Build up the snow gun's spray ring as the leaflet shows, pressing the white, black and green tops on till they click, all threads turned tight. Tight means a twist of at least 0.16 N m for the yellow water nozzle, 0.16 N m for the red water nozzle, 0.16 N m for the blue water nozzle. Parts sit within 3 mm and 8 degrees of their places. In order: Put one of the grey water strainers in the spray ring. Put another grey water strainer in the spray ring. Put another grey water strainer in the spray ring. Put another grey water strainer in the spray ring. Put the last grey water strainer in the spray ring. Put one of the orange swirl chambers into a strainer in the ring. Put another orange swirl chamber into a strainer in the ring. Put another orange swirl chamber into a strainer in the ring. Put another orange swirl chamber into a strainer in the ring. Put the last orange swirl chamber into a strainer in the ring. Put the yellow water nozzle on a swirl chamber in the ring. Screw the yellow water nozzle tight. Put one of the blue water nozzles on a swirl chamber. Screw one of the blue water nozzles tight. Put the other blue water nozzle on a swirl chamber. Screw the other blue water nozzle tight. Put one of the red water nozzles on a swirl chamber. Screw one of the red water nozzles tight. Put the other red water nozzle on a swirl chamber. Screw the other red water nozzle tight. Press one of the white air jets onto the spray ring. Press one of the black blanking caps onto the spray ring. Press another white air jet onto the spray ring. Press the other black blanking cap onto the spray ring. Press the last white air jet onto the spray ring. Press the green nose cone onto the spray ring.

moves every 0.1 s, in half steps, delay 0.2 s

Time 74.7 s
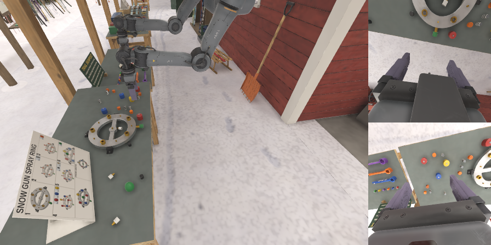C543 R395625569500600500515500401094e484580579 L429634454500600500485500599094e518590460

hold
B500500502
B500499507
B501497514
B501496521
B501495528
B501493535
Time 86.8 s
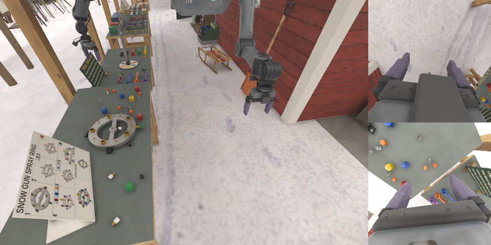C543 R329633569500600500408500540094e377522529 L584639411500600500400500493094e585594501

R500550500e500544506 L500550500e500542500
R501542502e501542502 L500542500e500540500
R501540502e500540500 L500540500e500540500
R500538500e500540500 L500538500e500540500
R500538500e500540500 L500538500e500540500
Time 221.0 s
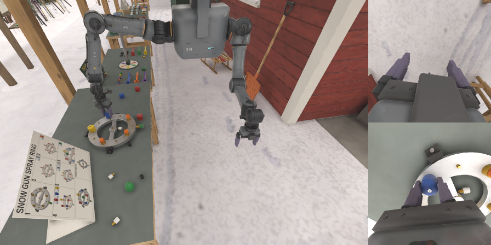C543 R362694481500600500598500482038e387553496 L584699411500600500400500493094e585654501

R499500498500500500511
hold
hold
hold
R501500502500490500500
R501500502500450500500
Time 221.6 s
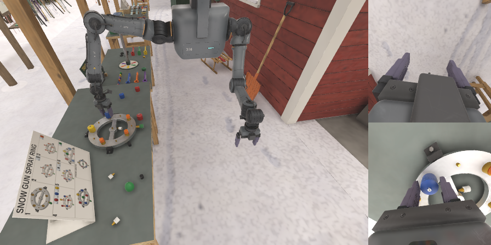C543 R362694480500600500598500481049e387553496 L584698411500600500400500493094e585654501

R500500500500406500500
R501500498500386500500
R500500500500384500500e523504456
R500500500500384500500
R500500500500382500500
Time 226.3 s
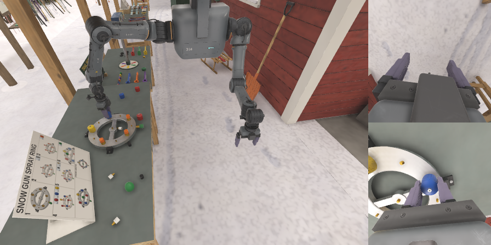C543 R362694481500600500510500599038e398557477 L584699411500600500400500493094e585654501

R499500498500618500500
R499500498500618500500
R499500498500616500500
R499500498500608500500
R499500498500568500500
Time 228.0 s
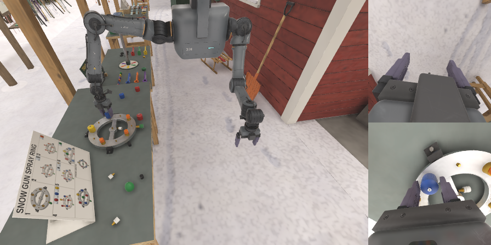C543 R362694480500600500598500482049e387554496 L584698411500600500400500493094e585654501

R502500499500386500500
R502500499500382500500
R500500500500382500500
R498500501500384500500
R500500500500384500500
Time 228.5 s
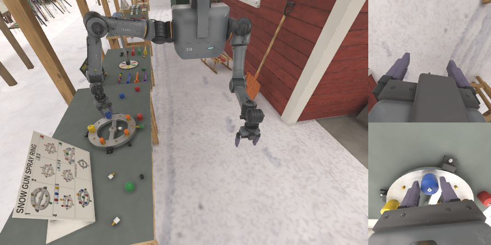C543 R362694481500600500565500576049e394555484 L584698411500600500400500493094e585654501

R500500500500382500500e526516459
R500500500500382500500
R499500502500384500500
R500500500500384500500
R500500500500384500500
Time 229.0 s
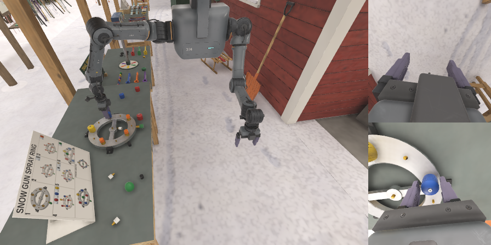C543 R362694481500600500470500595049e400559474 L584699411500600500400500493094e585654501

R500500500500384500500e528532467
R500500500499382498500
R498500501500382500500
R500500500500384500500
R500500500500384500500e527540478
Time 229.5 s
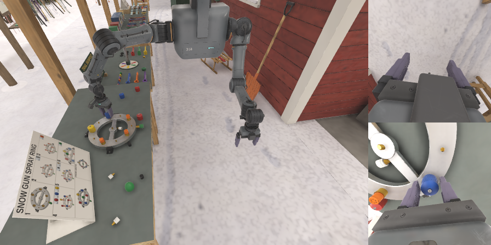C543 R362694481500600500400500503049e410570462 L583699411500600500400500493094e585654501

R500500500500382500500
R500500500500382500500
R500500500499392498500e518538491
R500500500499434498500 Le500504500
R498500501500476500500
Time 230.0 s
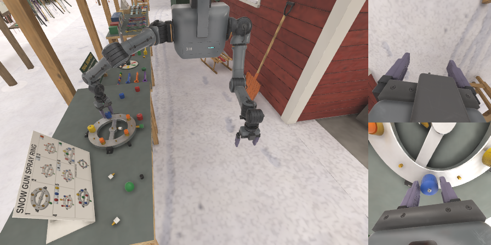C543 R363694481500600500443500418049e417580457 L584699411500600500400500493094e585654501

hold
hold
R500502500500502500483
hold
R500500500
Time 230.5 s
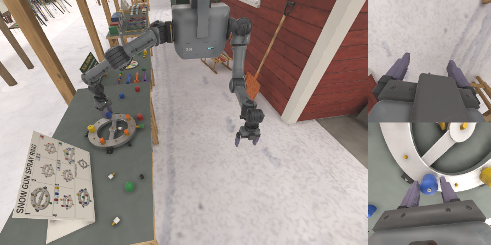C543 R362694480500600500461500408049e418583456 L584698411500600500400500493094e585654501

hold
hold
hold
R499500498500508500500
R499500498500546500500e485478506
R499500498500588500500
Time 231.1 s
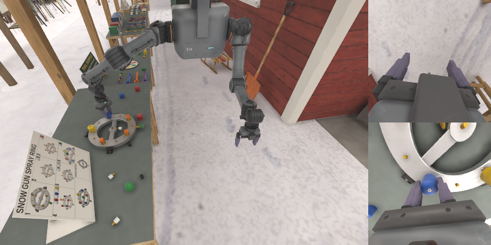C543 R362694481500600500460500408038e418583456 L584699411500600500400500493094e585654501

R499500498500606500500
R499500498500610500500e474456518
R499500498500610500500
R499500498500610500500
R499500498500610500500e472460527
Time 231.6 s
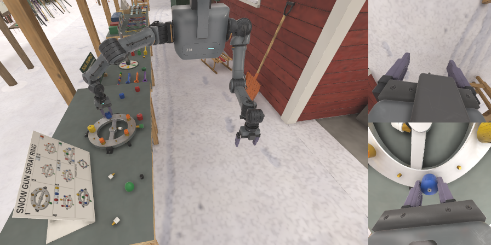C543 R362694481500600500404500470038e412572461 L584698411500600500400500493094e585654501

R499500498500610500500
R499500498500612500500
R499500498500612500500
R499500498501610502500e469466538
R499500498501610502500
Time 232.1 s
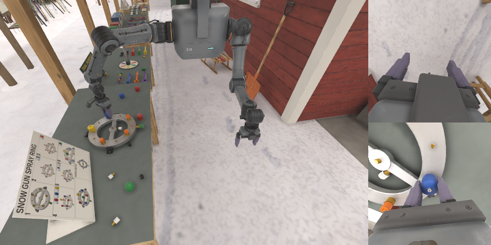C543 R363695481500600500420500559038e406565467 L584699411500600500400500493094e585655501

R499500498500612500500
R499500498500610500500
R498500499501610502500
R499500498501610502500
R499500498500610500500e472486548
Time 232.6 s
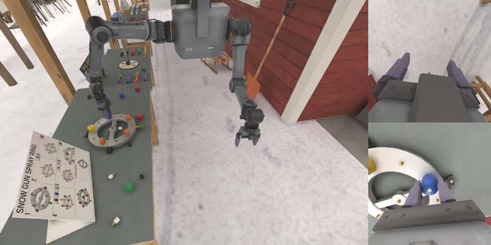C543 R363695481500600500511500599038e397557477 L584699411500600500400500493094e585654501

R499500498500608500500
R499500498500608500500
R499500498500606500500
R500500500500592500500
R500500500500574500500
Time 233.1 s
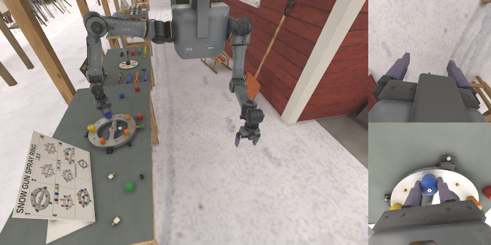C543 R362695481500600500592500540038e391554489 L584699411500600500400500493094e585654501

R500500500500548500500
R500500500500526500500
hold
hold
hold
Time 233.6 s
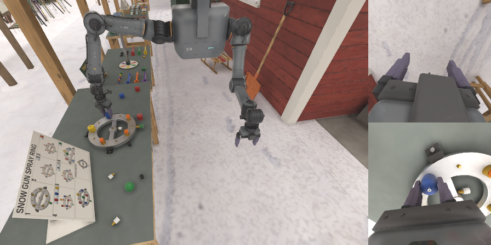C543 R362695480500600500599500483038e387554496 L584698411500600500400500493094e585654501

hold
hold
hold
hold
R501500504500504500516
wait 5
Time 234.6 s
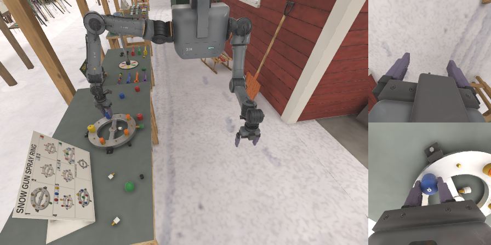C543 R362695481500600500598500482040e387554496 L584698411500600500400500493094e585654501

R499484498
R499460498
R498434501500498500500
R500414506e531426506
R501430533500482500500
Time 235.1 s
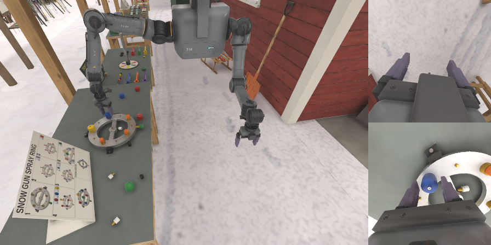C543 R362691481500600500598500481054e389550495 L584699411500600500400500493094e585654501

R503472574500452500500
R505506603500426500500
R505518609499410498500
R504520607499400498500
R505518609500396500500
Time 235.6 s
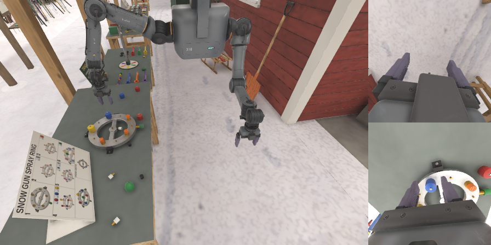C543 R363678495499600500599501515054e394538496 L584699411500600500400500493094e585654501

R505518609500396500500
R504518607500396500500
R504518605500398500500
R504518607500396500500e470552532
R506520605500396500500e469554538
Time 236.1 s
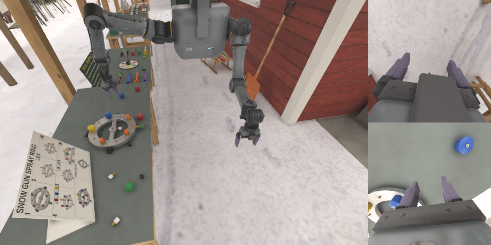C543 R364684528500600500534500594054e388552496 L584698411500600500400500493094e585654501

R503522597500396500500
R502526572500410500500
R502534541498432501500
R501530516500458500500
R501516504500482500500
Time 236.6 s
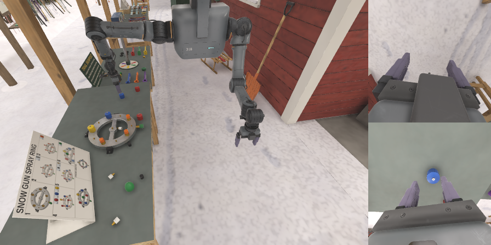C543 R365689551500600500452500588054e382564504 L584699411500600500400500493094e585654501

hold
hold
hold
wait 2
R499500498
hold
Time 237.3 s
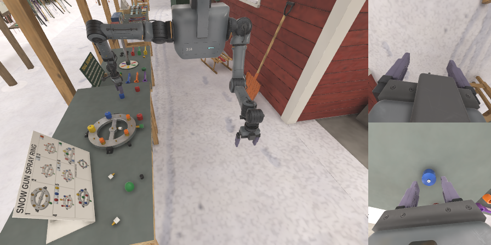C543 R365693553500600500437500577054e381567507 L584698411500600500400500493094e585654501

R499500498
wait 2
R502512499
R504528499
R502538499
R500540500
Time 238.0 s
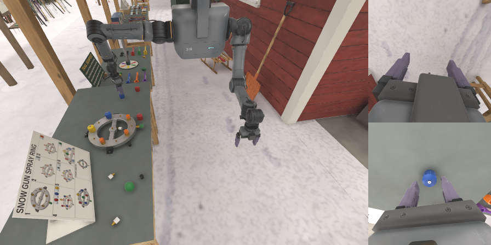C543 R365695553500600500436500577054e380568507 L584698411500600500400500493094e585654501

R500532500
R502520499
R500510500
hold
hold
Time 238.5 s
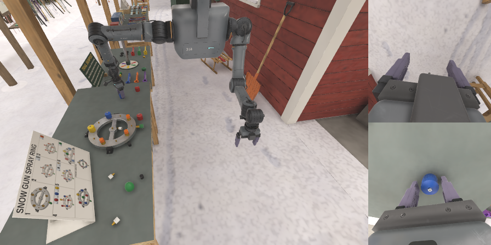C543 R365704553500600500437500577054e379572513 L584698411500600500400500493094e585654501

hold
R500500500500500500479
hold
hold
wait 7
R503488495
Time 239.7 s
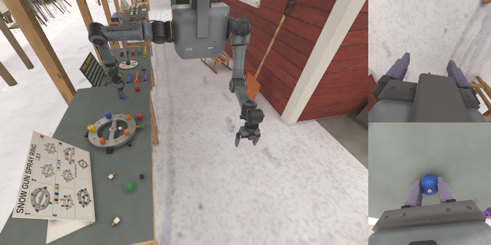C543 R365704553500600500437500577038e379572513 L584698411500600500400500493094e585654501

R504466486
R511452466501490502500
R521452436500478500500
R529460414500464500500
R533468405500448500500
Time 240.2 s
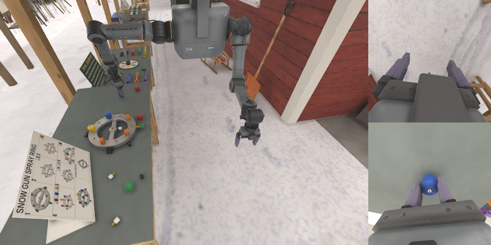C543 R367697549499600500434500575038e381567507 L584699411500600500400500493094e585654501

R534474401499438498500
R532478401499436498500
R534482401500434500500
R533484399500434500500
R533486399500436500500e557470440
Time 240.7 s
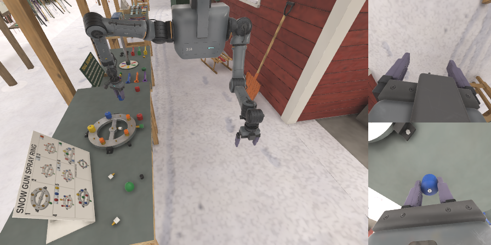C543 R375689523500600500406500535038e391555487 L584699411500600500400500493094e585654501

R533486399500436500500e559476445
R533488399500434500500e565478444
R535488400500434500500e569484444
R535490400500436500500e569486451
R533490399500436500500e570488455
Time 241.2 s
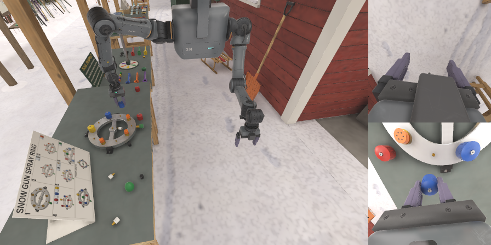C543 R386684493500600500406499466038e412547467 L584698411500600500400500493094e585654501

R532490397500434500500e571494458
R532492397499434498500e570498463
R533494399499436498500e571504465
R533496399500436500500e587522456
R532498401500436500500e604540451
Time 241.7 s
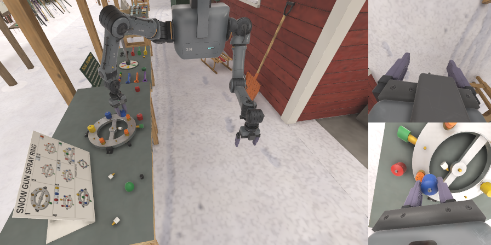C543 R394682467500600500439500421038e428545458 L584699411500600500400500493094e585654501

R531504408500440500500e604558455
R524512426498452501500e582562468
R517518451498468501500e553554480
R509518472500482500500e528536490
Re507518496
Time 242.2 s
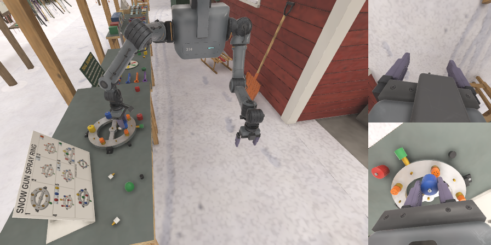C543 R403683442500600500491500400038e453557446 L584698411500600500400500493094e585654501

hold
hold
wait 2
R500502500
R500506500
R500512500
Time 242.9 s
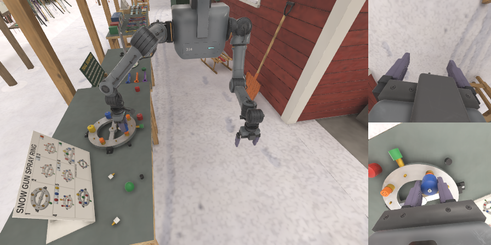C543 R404685438500600500499500400038e457562445 L584699411500600500400500493094e585654501

R500516500
R500518500
R500520500e505524496
R500520500e505530496
R500518500e510528497
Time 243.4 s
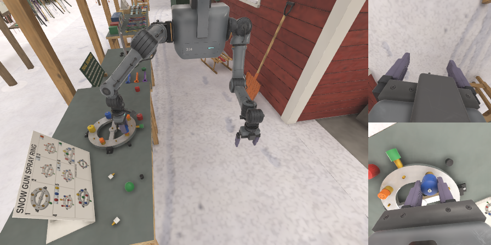C543 R404689438500600500499500400038e456565445 L584698411500600500400500493094e585654501

R500514500 Le500500500
R500512500
hold
hold
hold
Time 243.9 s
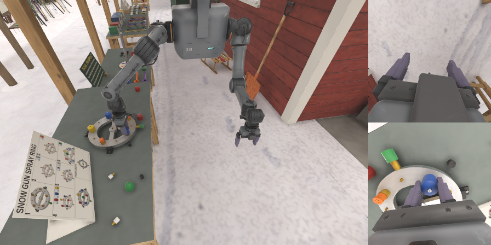C543 R404693438500600500499500400038e457571444 L584698411500600500400500493094e585654501

hold
R500502500500546500500e502504499
R500502500500592500500e500510500
R500502500500608500500e502506499
R500502500500610500500e502504499
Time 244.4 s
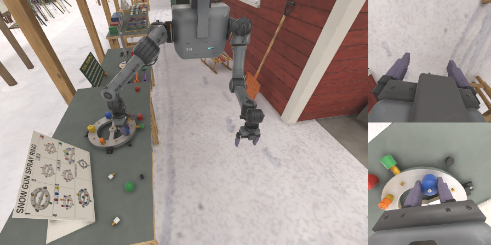C543 R404693438500600500466500406038e458572444 L584699411500600500400500493094e585654501

R500502500500612500500e500502500
R500502500500610500500e498498501
R500502500500610500500e498498501 Le500498500
R500502500500610500500e500500500
R500502500500610500500e498500501 Le500496500
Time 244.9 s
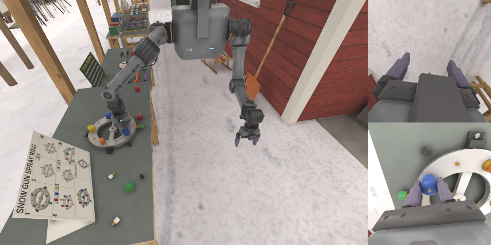C543 R404693438500600500404500472038e458572444 L583699411500600500400500493094e585655501

R500502500501610502500e502498499
R500502500501610502500e502498499
R500502500500610500500e502500499
R500502500500610500500e502500499
R500502500501610502500e500498500
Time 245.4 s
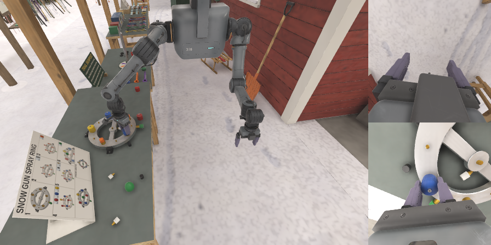C543 R404693438500600500428500569038e457571444 L583699411500600500400500493094e585654501

R500502500501610502500e498500501
R502502499500610500500e500500500
R502502499500610500500e508508500
R502502499500610500500e502502499 Le500500500
R502502499500610500500e500496500
